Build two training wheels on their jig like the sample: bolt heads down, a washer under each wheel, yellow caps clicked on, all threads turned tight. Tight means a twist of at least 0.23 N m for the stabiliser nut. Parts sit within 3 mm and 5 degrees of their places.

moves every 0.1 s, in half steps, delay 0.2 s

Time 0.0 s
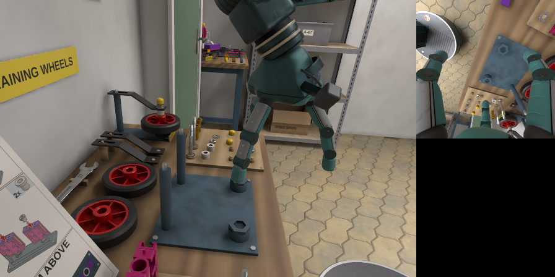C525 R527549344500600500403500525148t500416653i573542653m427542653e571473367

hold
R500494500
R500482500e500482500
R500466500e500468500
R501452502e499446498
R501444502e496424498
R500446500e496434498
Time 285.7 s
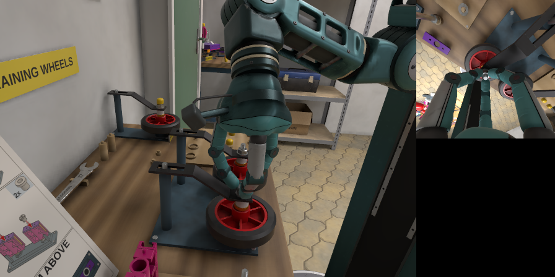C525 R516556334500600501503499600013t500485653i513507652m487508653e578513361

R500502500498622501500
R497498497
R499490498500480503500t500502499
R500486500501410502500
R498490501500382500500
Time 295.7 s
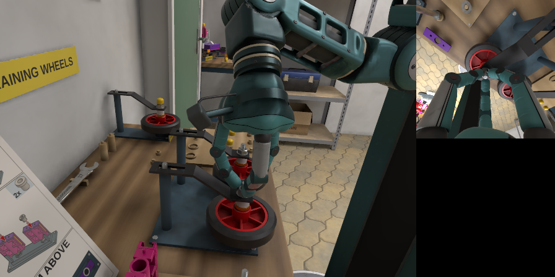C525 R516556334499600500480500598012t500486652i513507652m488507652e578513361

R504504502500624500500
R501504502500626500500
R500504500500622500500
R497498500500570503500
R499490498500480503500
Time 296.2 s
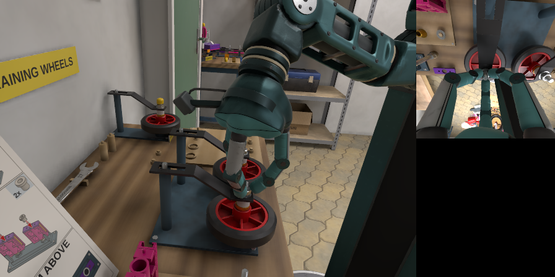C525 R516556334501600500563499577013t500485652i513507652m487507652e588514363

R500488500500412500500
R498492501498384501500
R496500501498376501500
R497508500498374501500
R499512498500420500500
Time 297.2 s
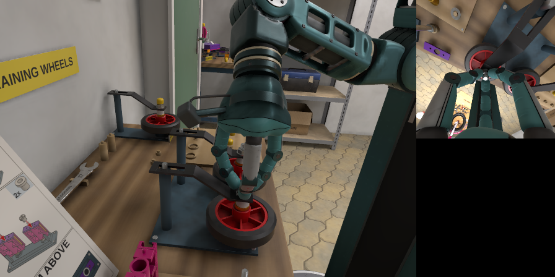C525 R516556334500600501520499598012t500485652i513507652m487507652e581513362

R499500498500586503500
R500492500500500503500
R501488502501422502500
R498490501498386501500
R497498500498378501500
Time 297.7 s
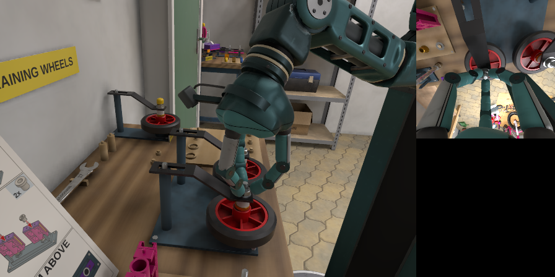C525 R517555334501600500567499574012t500485653i513507652m487507652e590514363

R496508498500376500500
R496512498500404500500
R497510500499492498500
R501506502500578500500
R504504502500620500500
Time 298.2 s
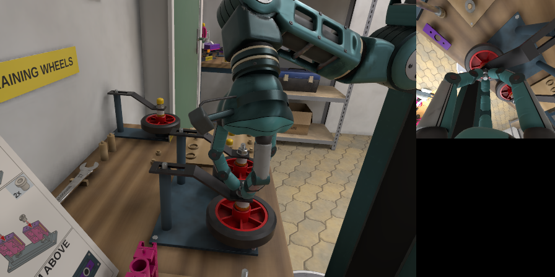C525 R516556334500600500480500598012t500486652i513507652m487507652e577513361

R503504500500626500500
R500504500500626500500
R497502500500602503500
R497494500500518503500
R500486500501434502500
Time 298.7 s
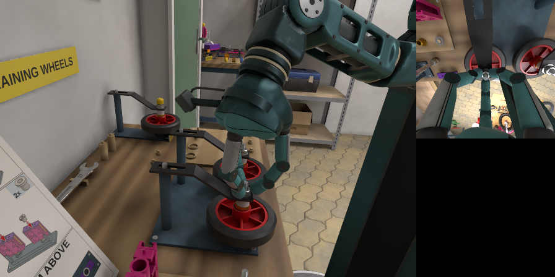C525 R516556334501600500565499576014t500484653i514508653m487507653e589514363

R498488501500388500500
R498496501498378501500
R497506500498376501500
R497512500500392500500
R499510498499474498500
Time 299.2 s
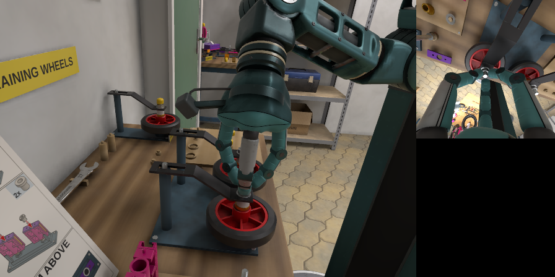C525 R516555334500600501523499597012t500485652i513507652m487507653e583514362

R500506500499564498500
R501506502502614499500
R501504502501626502500
R500502500501626502500
R500500500500612503500
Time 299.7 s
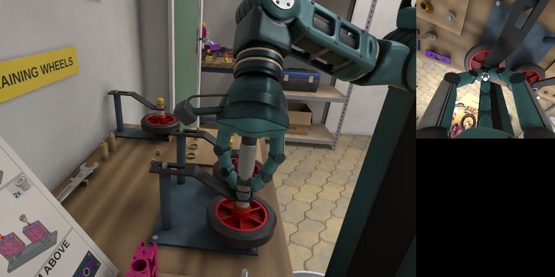C525 R516557334501600501532499595014t500485653i513508653m487508653e583514362

R499494498500536503500
R500488500498448501500
R498488501498394501500t500503499i498499499
R497492500498382501500
R497496500498416501500t500501500
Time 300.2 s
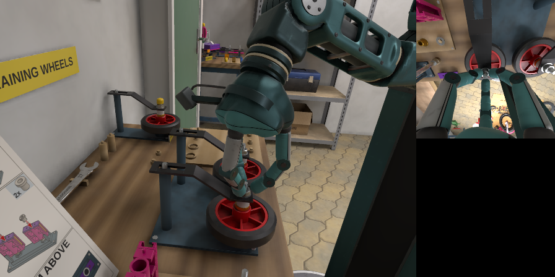C525 R517555334501600500557499582013t500485653i513507653m487507653e589514363

R497498500500462500500t500499500
hold
Rt500499500
R500500500500498500500
R500506500500462500500
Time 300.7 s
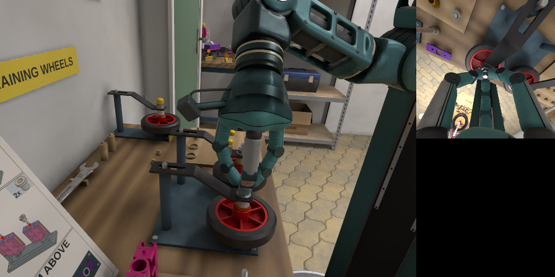C525 R516554334500600500512500599012t500485652i512507652m487507653e581513362

R498514501500420500500
R497514500500464500500
R499508498500550500500
R503506500500610500500
R503504500500626500500
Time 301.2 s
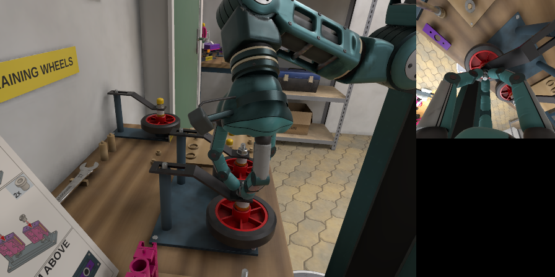C525 R516556334500600500481500598013t500485652i512507652m487507653e577513361

R502502499500626500500t500502500
R499500498498620501500
R499494498500554503500i499499500
R500488500500462503500t500503499
R498486501498430501500m502499499
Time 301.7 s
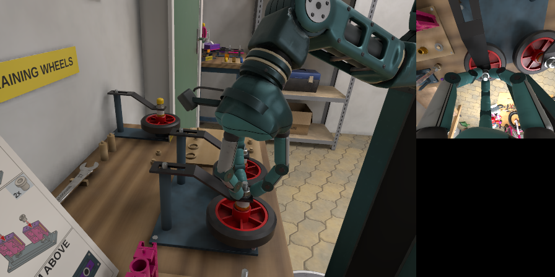C525 R516557334501600500578499562015t500484654i514508653m486508653e590514363

R497492500498458501500t500502499m501500500
Rt500500499
Rt500499500
hold
R500492500
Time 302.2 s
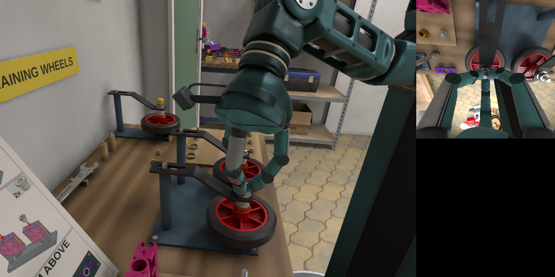C525 R516555334500600500553500585011t500486652i512507653m488507653e588514363

R500478500
R500476500
hold
hold
hold
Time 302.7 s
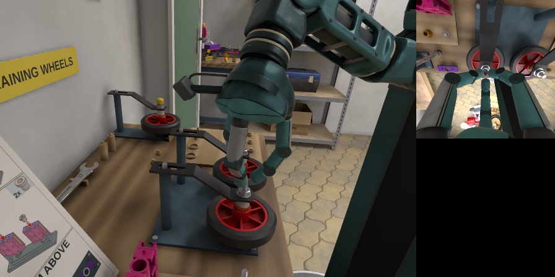C525 R516551334500600500554500584012t500486652i512507653m488507653e587514363

Rt500499500i501501500m499501500
Rt500488504i510506504m489506504
Rt500465507i531518507m469518507
Rt500447504i549528503m451528503
Rt500447497i550529496m451529496
Rt500462493m466520493
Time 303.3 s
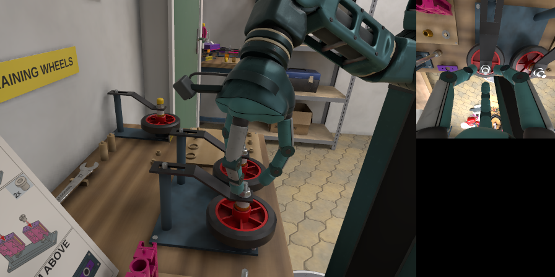C525 R516551334500600500554500584055t500463659i530517659m470518659e587514363

hold
Rt500493497
Rt500498499
hold
hold
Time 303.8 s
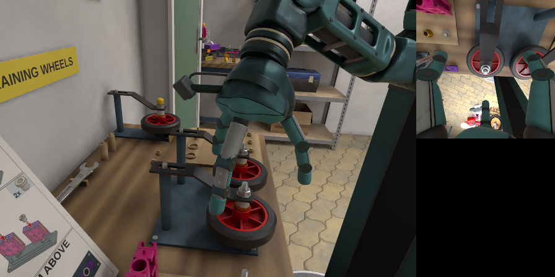C525 R516551334500600500554500584148t500416653i572542653m428542653e587514363

Rt500508500i497498500m504498500
R500500503t500513500i492495500m509495500
Rt500512500i491495500m509495500
Rt500509500i491495499m509495499
Rt500506500i491495499m509495499
Rt500505500i491495500m509495500
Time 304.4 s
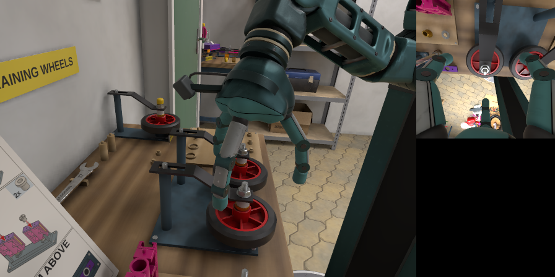C525 R516551334500600500554500584132t500427653i565538653m435537653e587514363

Rt500504500i490494500m510494500
R500502500500498500500t500506500i489494500m510494500
Rt500507500i490494500m510494500
Rt500508500i490494500m510494500
Rt500508500i490494499m510494499
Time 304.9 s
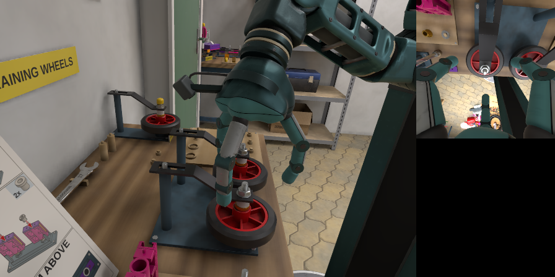C525 R516551334500600500553500585104t500436653i551529653m449529653e587514363

Rt500508499i490494494m510494494
R502500499500498500500t500508500i490494490m510494490
Rt500509500i489494486m511494486
R500500500500496500500t500512495i490494489m510494489
R500500500500494500500t500512491i490494494m510494494
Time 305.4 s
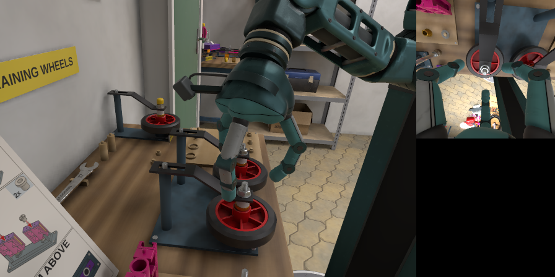C525 R516551334500600500553500585075t500447652i536521649m463521649e587514363

R500500500500492500500t500511487i491495498m509495498
R500502500500490500500t500511488i495497499m505497499
R498500501500490500500t500510493i495497500m505497500
R500500500500490500500t500508497m503498500
R500500500500490500500t500506499
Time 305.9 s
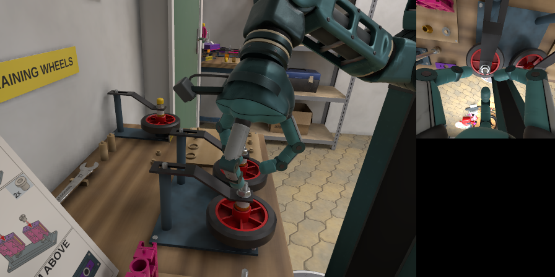C525 R516552334500600500547500588037t500466640i521512637m479512637e586514363

R500500500500490500500t500505500
Rt500505500
Rt500503499i497498498m503498498
Rt500506497i492495495m508495495
Rt500501499i498499499m502499499
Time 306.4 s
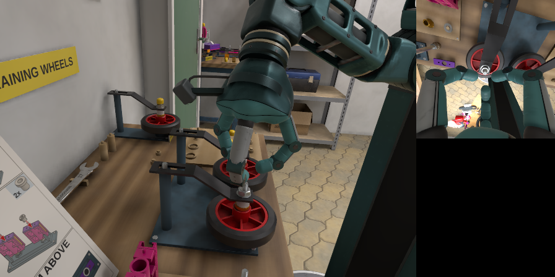C525 R516552334500600500540500592026t500477637i518510637m482510637e585514362

R500502500t500501501i502501501m498501501
R500514500t500499502
R500526500m497502502
R499534498i502501501
R499534498
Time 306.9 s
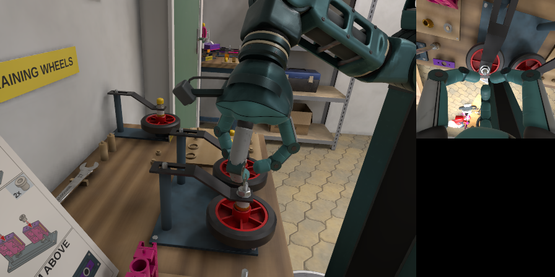C525 R516552334500600500540500592020t500480636i515509635m485509635e585514362

R500528500
R500522500
hold
R500504500
hold
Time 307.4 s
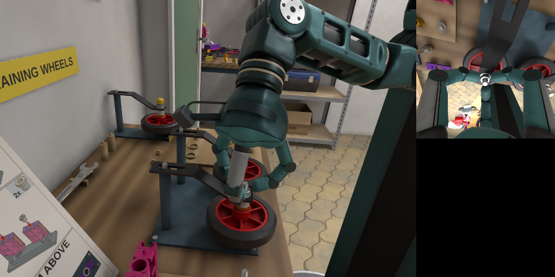C525 R516560334500600500540500592023t500480637i517510636m483510637e587514363

hold
Rt500506500i496498500m504497500
hold
Ri496497500m505497500
Rt500499500i496497500m501500500
Ri496497500
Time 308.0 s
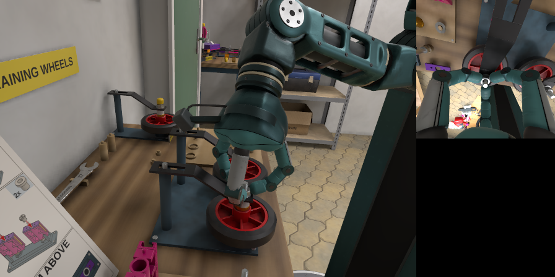C525 R516561334500600500540500592016t500484637i515508637m486508637e587514363

Rt500504497i495497496m507496495
Rt500514490i484491485m518489485
Rt500519486i478487478m524486478
R502500499500518500500
R502500499500552500500
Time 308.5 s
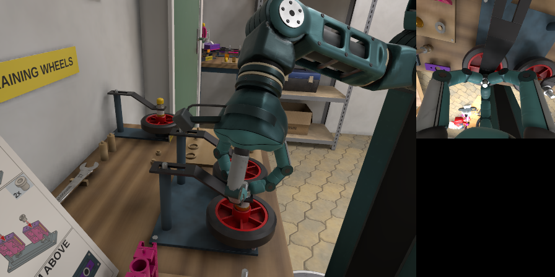C525 R516561334500600500540500592012t500485636i512507636m487508636e587514363

R500500500500578500500t500518486i477487477m524486477
R500500500500588500500
R500500500498570501500
R499500498498536501500t500517487i479488479m523487478
hold
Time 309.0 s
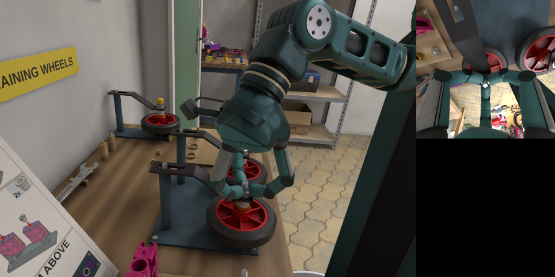C525 R516561334500600500582500557011t500486636i512507636m487507636e592514364

R500500500500502500500t500518485i477487477m524487476
Rt500520483i475486474m527485473
Rt500522481i473485470m529484469
Rt500512491i484491486m517491486
Rt500499500i499500500m501500500
Ri501500500m499500500
Rt500498500i502501500m498501500
Rt500498500i502501500
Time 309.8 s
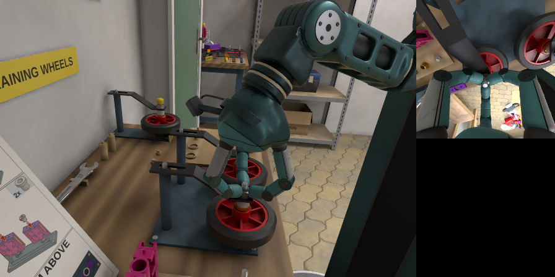C525 R516561334500600500587500550012t500485636i512507636m487507637e593514364

Rt500497500i502501500m498501500
Rt500496500i503502500m496502500
Rm497502500
Ri503502500m498501500
hold
hold
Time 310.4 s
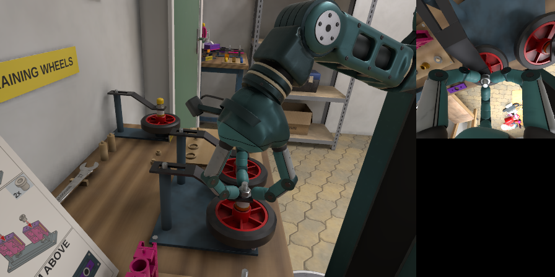C525 R516561334500600500587500549022t500480636i516509636m483510637e593514364

hold
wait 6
R500500500500482500500
R500500500500448500500
R500500500500422500500
R498500501500414500500
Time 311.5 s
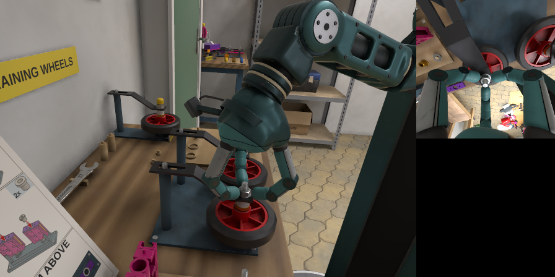C525 R516561334500600500582500557024t500480636i518510636m482510637e593514364

R497500500500412500500
R498500501500412500500
R497500500500432500500
R497500500500466500500
R500500500
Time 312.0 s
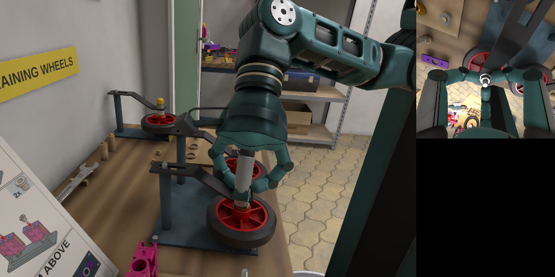C525 R516561334500600500520500598024t500480636i518510636m482510637e585514362

hold
hold
R500500500500500500500t500505500i496498500m505497499
hold
Rt500505500i496498500m504497500
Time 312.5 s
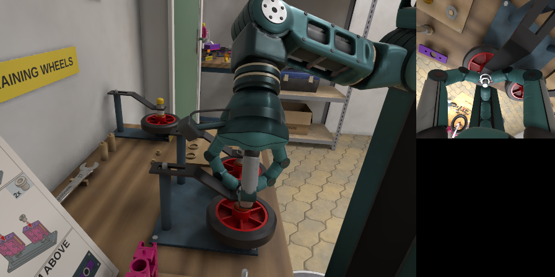C525 R516561334500600500511500599023t500480636i517510636m483510637e582514362

Rt500504500i496498500m504498500
Rt500499500i496498500m499500500
Rt500500499i500500499m501499499
Rt500509493i488493490m513492490
Rt500517487i480488480m522487480
R500500500500518500500t500517487i479488480m522487479
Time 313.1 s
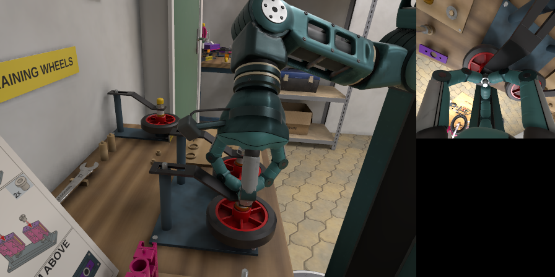C525 R516561334500600500511500599015t500484637i513507637m486508637e583514362

R500500500500552500500t500518486i477487478m524486477
R500500500500578500500
R500500500500586500500t500517487i479488480m522487479
R500500500500588500500
R500500500500588500500t500519485i477486477m525486475
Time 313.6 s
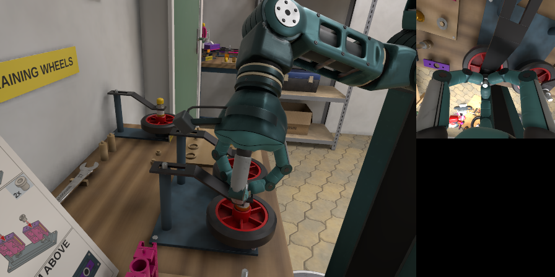C525 R516561334500600500541500591012t500486636i512507635m487507636e587514363

R500500500498568501500t500521483i474485473m527484472
R498500501500536503500t500523480i472484469m529483467
R498500501
hold
hold
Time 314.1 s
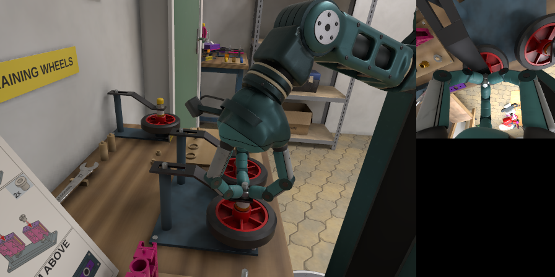C525 R516561334500600500586501551012t500486636i512507636m487507636e593514364

Rt500513490i483490486m517490485
Rt500499500i499500500m501500500
Ri501500500m499500500
Rt500498500i501501500m499501500
Rt500498500i502501500m498501500
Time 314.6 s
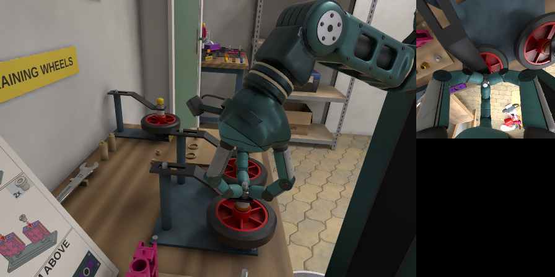C525 R516561334499600500587501550012t500485636i512507636m487507637e593514364

Rt500497500i503501500m498501500
Rt500496500i504503500m496502500
hold
hold
hold
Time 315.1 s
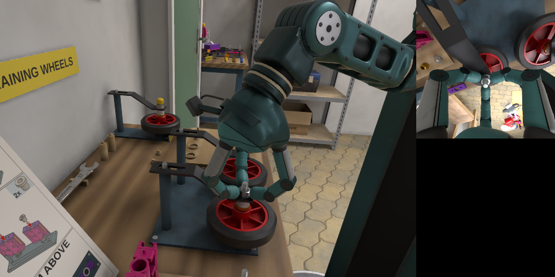C525 R516561334499600500587500550021t500481636i516509636m483510637e593514364

Rm500500499
hold
Rm501500500
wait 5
R500500500499482498500
R500500500500448497500
R500500500500424500500
R500500500500414500500
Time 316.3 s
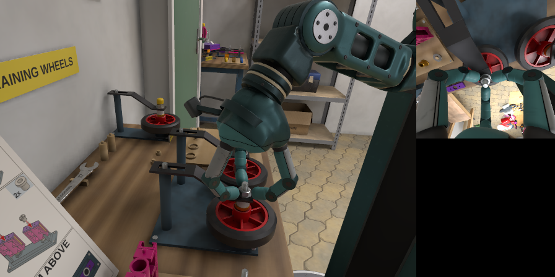C525 R516561334500600500582500557024t500480636i517510636m483510637e593514364

R498500501500412500500
R498500501500412500500
R497500500498432501500
R499498498500464500500
hold
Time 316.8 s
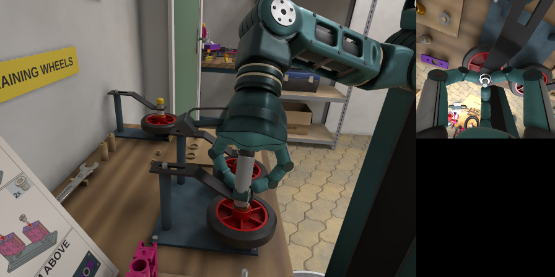C525 R516561334500600500520500598024t500480636i517510636m483510637e585514362

R500500500
hold
Rt500505500i496498500m504497500
hold
Ri496498500m505497500
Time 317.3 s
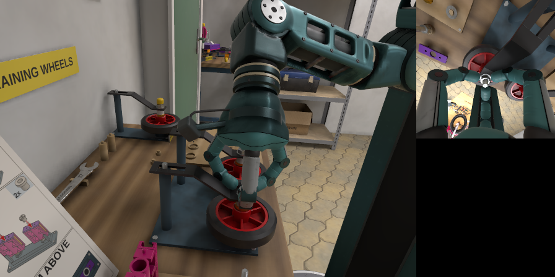C525 R516561334500600500511500599023t500480636i517510636m483510637e582514362

Ri496498500m505497500
Rt500499500i496498500m500500499
Ri496498500
Rt500509494i489493491m513492490
Rt500517488i481489481m523487481
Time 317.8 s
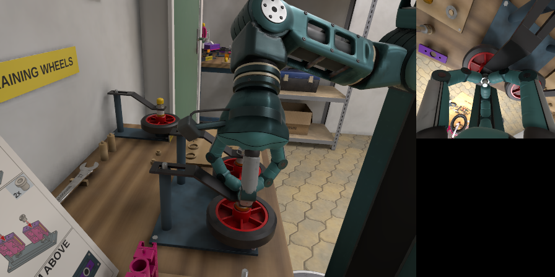C525 R516561334500600500511500599015t500483637i513507637m486508637e582514362

R502500499500512500500t500518487i479488479m524486479
R500500500500534500500t500520485i477487475m526485475
R500502500500550500500t500522482i475485471m528483471
R500502500498556501500t500524479i473484467m530482466
R500502500498558501500
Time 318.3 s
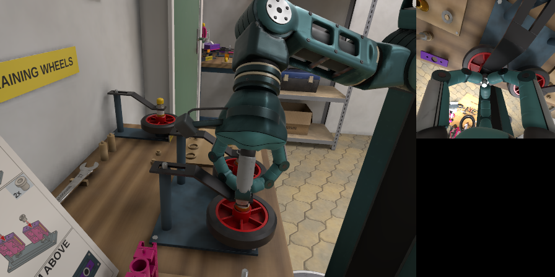C525 R516561334500600500526500597012t500484636i511507636m487507636e584514362

R500502500500560500500
R500500500500546500500
R498500501501526502500
R498502501
hold
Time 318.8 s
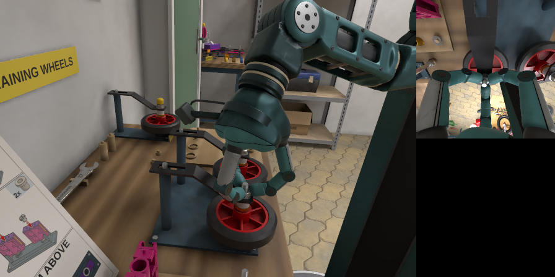C525 R516561334500600499564501577013t500484636i512507636m487507637e590514363

R498502501
hold
Rt500521482i475486473m527484472
Rt500510493i488493490m513492490
Rt500499500i499500500m501500500
